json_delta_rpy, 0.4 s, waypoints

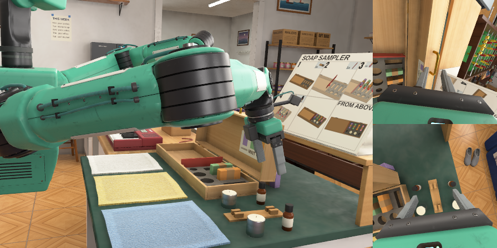R 649 -290 147, 30 -3 -95, -11 -99 0, 91. L 734 115 287, 56 -1 -83, 83 -1 56, 33. Base. Camera 153 -957 379, 36 92 -17, 93 -36 5

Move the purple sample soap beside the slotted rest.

{"right": {"position": {"x": -0.1, "y": 0.0, "z": 0.1}}, "left": {"position": {"x": 35.5, "y": -2.6, "z": -41.6}, "rotation": {"roll": -0.1, "pitch": -0.2, "yaw": 0.0}, "grip": 0.27}, "base": {"forward": -0.1, "left": 0.0, "turn_left": 0.0}}
